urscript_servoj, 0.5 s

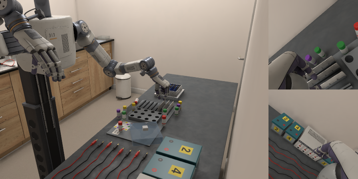R joints 102 87 -72 123 -95 85 -144, 444 -376 422, 0 0 -100, 100 0 0, 96, tips 15 -12 123, 21 106 124, 4 106 125, -13 107 122, -28 104 102. L joints 19 30 -13 98 25 -73 16, 587 303 84, 0 0 -100, -100 1 0, 4, tips 15 -33 125, 16 -61 126, 6 -43 74, -10 -40 66, -21 -39 60. Torso joints 825. Base. Camera 985 -832 632, -42 82 -38, 89 45 -1
servoj([1.7723, 1.5116, -1.2481, 2.1462, -1.6582, 1.4835, -2.5073]) # right
rq_move(0) # right
set_thumb([0.015, -0.012, 0.123]) # right
set_index([0.021, 0.106, 0.124]) # right
set_middle([0.004, 0.106, 0.125]) # right
set_ring([-0.013, 0.107, 0.122]) # right
set_little([-0.028, 0.104, 0.102]) # right
servoj([0.3244, 0.5300, -0.2224, 1.7155, 0.4330, -1.2741, 0.2719]) # left
rq_move(244) # left
set_thumb([0.015, -0.033, 0.125]) # left
set_index([0.016, -0.061, 0.126]) # left
set_middle([0.006, -0.043, 0.074]) # left
set_ring([-0.010, -0.040, 0.066]) # left
set_little([-0.021, -0.039, 0.060]) # left
set_torso([0.825])
set_base([0.000, 0.000, 0.0000])

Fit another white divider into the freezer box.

servoj([0.2994, 0.5170, -0.2309, 1.6687, 0.4164, -1.2075, 0.2616]) # left
rq_move(255) # left
set_thumb([0.015, -0.038, 0.125]) # left
set_index([0.017, -0.055, 0.126]) # left
set_middle([0.006, -0.043, 0.075]) # left
set_base([0.000, 0.000, 0.0003])
